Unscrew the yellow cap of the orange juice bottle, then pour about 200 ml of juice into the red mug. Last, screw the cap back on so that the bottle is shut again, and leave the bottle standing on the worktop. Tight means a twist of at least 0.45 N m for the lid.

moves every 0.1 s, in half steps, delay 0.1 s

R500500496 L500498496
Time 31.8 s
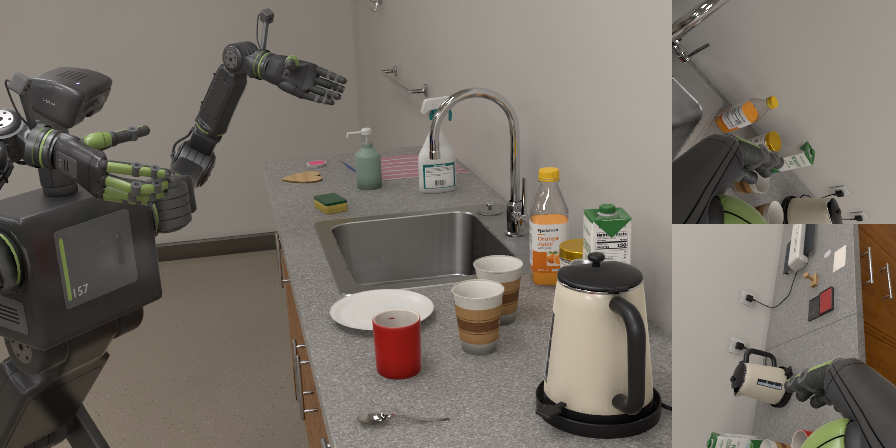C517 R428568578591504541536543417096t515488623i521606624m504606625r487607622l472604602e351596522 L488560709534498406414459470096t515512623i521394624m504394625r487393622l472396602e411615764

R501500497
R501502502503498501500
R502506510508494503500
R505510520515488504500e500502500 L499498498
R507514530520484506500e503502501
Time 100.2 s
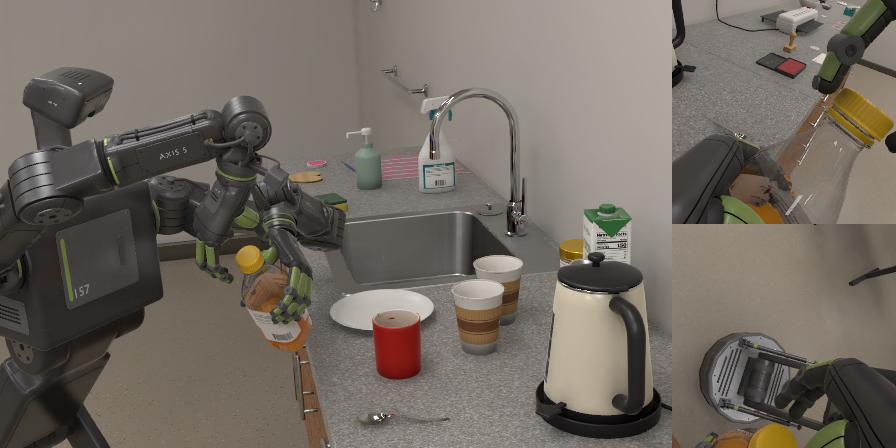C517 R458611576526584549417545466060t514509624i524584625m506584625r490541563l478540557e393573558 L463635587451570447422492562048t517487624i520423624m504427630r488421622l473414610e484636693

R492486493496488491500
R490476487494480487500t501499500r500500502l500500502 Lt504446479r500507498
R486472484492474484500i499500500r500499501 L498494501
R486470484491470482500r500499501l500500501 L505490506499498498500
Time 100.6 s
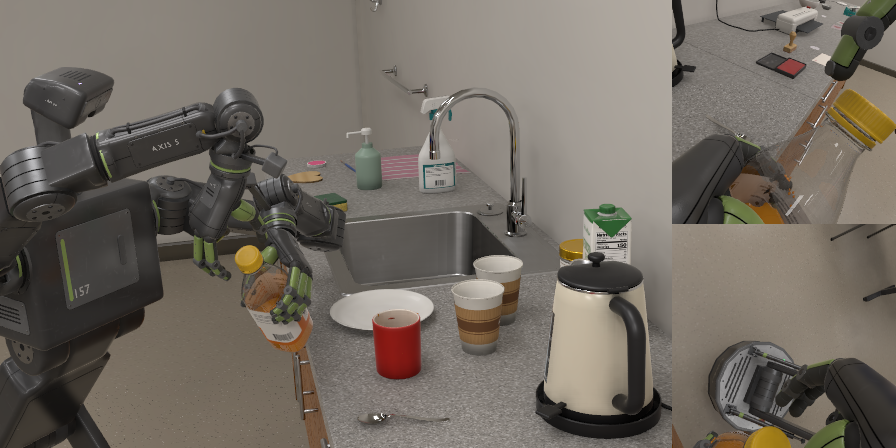C517 R456607573526583549427550454064t515507624i524586625m506586625r490541566l478540559e389570556 L463635587451569448422492562048t515487624i521423625m504427630r487421622l473414610e484636693

R489472485490470483500 L515482513499494498500
R489472485490470483500 L530470526498490496500
R489474485490472483500 L543456535497486495500
R489472485491472482500 L554446545495482494500
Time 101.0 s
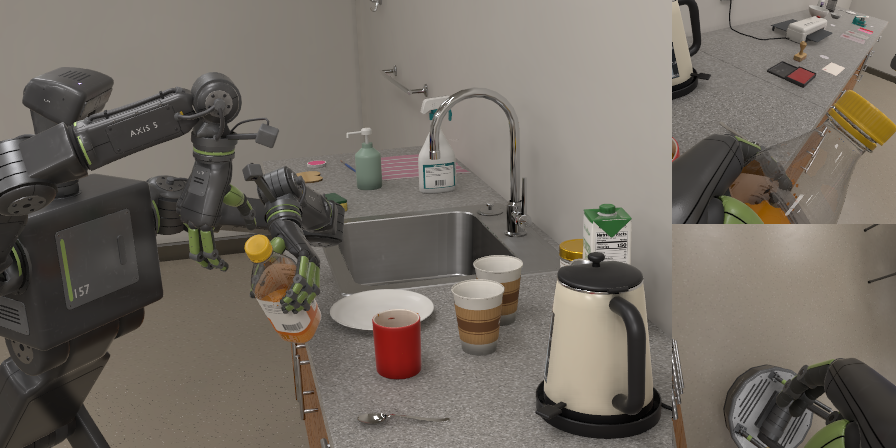C517 R455601570526583549446554436064t515507624i523586625m506586625r490540566l478539559e383567553 L470630592456569443418495557048t515487624i521423624m504427630r487421622l473414610e484634699

R487472486491470482500 L561440551494478492500
R487472486490470483500 L564438552494476492500
R489474485491472485500e472488491 L564438552495476494500
R491480486493478486500 L564440552495478494500
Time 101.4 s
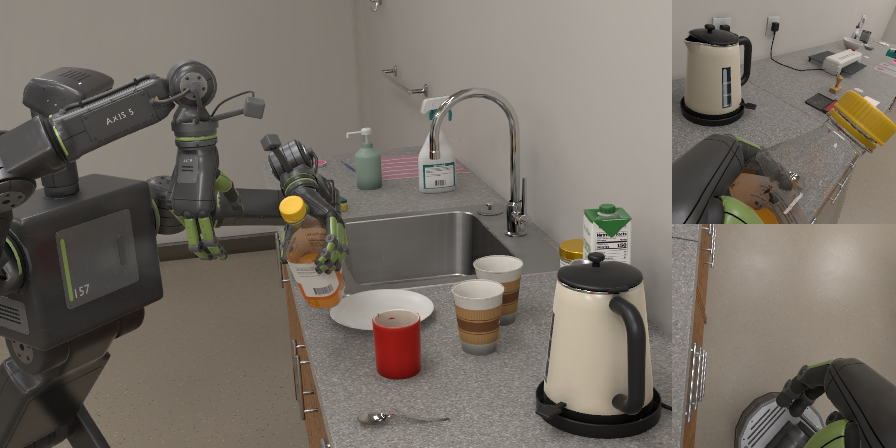C517 R453596567525583549468555423064t515507624i523586625m506586625r490540566l478539559e377564551 L484618603470567432410502543048t515487624i521423624m504427630r487421622l473414610e482629709

R491484491495484489500 L566438551494478492500t504446479r501507499
R493492494497492495500 L566440551492476493500
L567446553493476494500
L569456554493476494500e486482535
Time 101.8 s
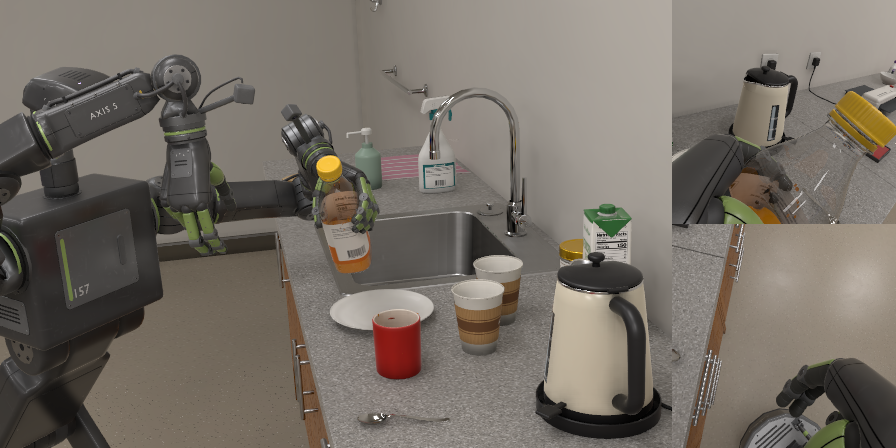C517 R452594566526583549477555419064t515507624i523586625m506586625r490540566l478539559e374564549 L500606614485564424404508526048t514487624i521423625m504427630r488421622l473414610e480625717

R496498502500500500500 L572466554492474493500e483486539
L575480555490472494500
L577492556489470496500
L577498556488470497500
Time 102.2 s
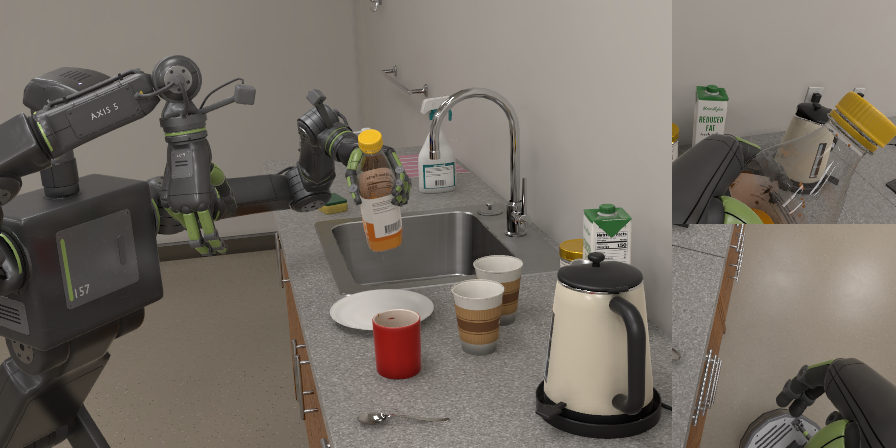C517 R452594566526583549477554419064t515507624i523586625m506586625r490540566l478539559e374564549 L517602625503558418401513506047t514487624i521423624m504427630r488421622l473414610e475623726

L578500558488470497500
L578500558489470494500
L580498557489470494500
L580498557489472496500
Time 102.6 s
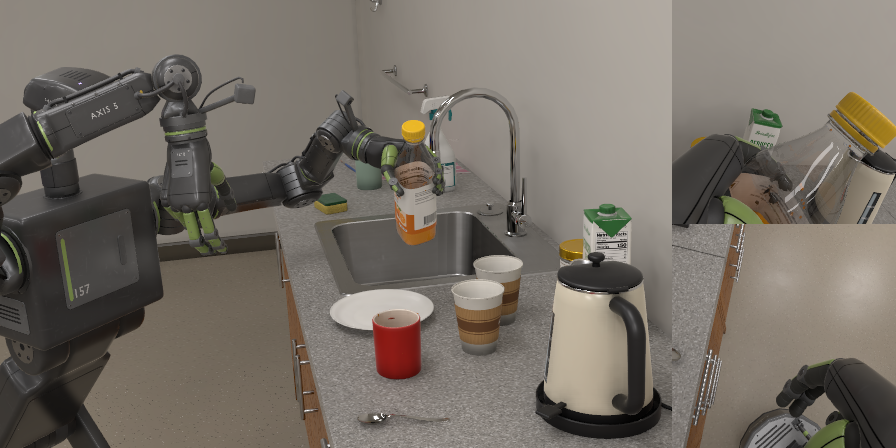C517 R452594566526583549477554419064t515507624i523586625m506586625r490540566l478539559e374564549 L536602638523549416403515483047t514487624i521423624m504427630r488421622l473414610e471623732

L580498557488472497500
L580498557488470497500
L577500556489468496500e503502496
L577500555489470496500
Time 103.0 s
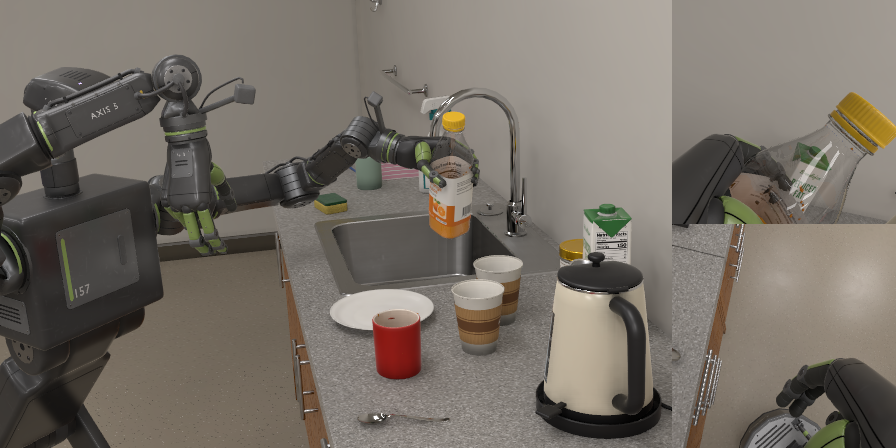C517 R452594566526583549477554419064t515507624i523586625m506586625r490540566l478539559e374564549 L555603651541541419409515461047t514487624i521423624m504427630r488421622l473414610e470623733

L579496556487470495500
L579498556488470497500
L579498556488470497500
L579498556489470496500
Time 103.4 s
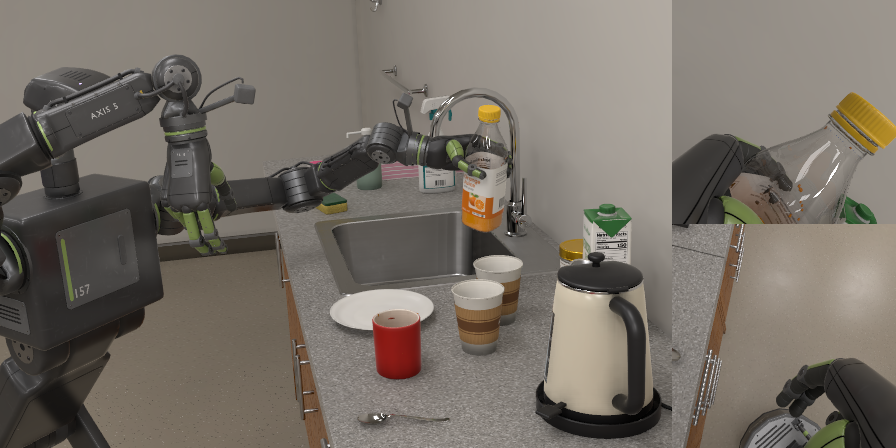C517 R452594566526583549477554419064t515507624i523586625m506586625r490540566l478539559e374564549 L573603663559532426420512441047t513487624i521423625m504427630r488421622l473414610e473626729

L580498553489470494500
L580498553487470495500
L578500552488470497500e527508441
L568506545488474497500e525502444
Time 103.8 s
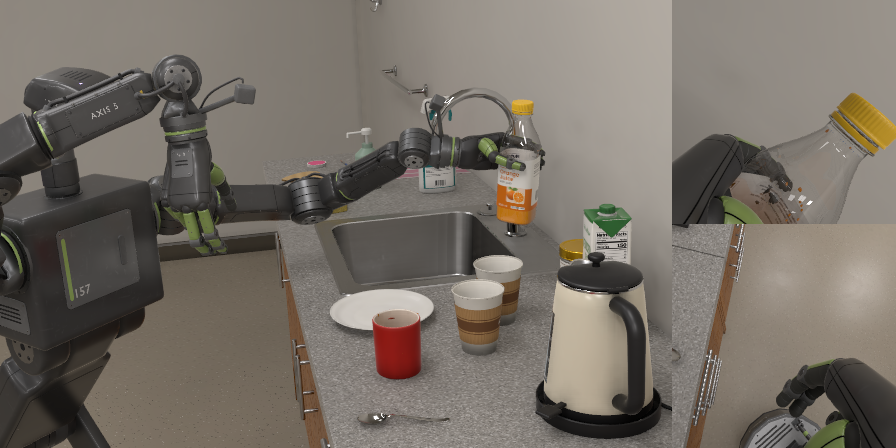C517 R453594566526583549477554419064t515507624i523586625m506586625r490540566l478539559e374564549 L592604676575523438435508425047t513487624i521423625m504427630r488421622l473414610e479630718

L555516536490478498500e521500450
L536532525495484498500
L520546515497490499500
L507560506497494499500
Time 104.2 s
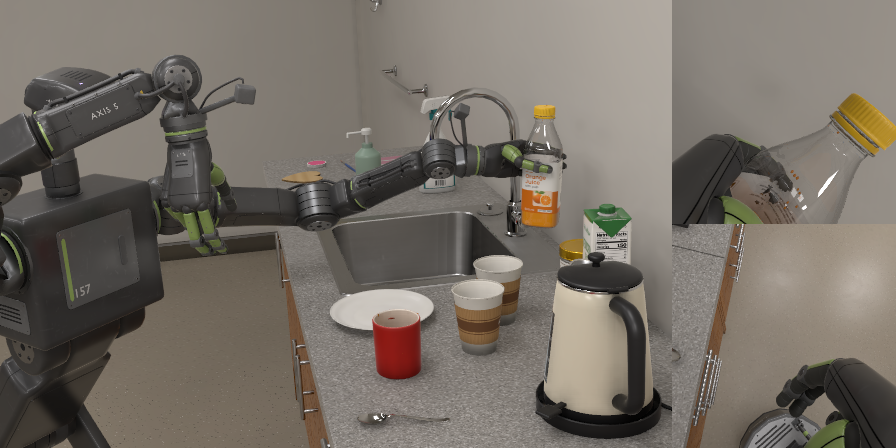C517 R452594566526583549477554419064t515507624i523586625m506586625r490540566l478539559e374564549 L602612682582519446444505417047t513487624i521423625m504427630r488421622l473414610e481632711

L500568500
L496572497
L495568498
L495560498501500502500e494520501
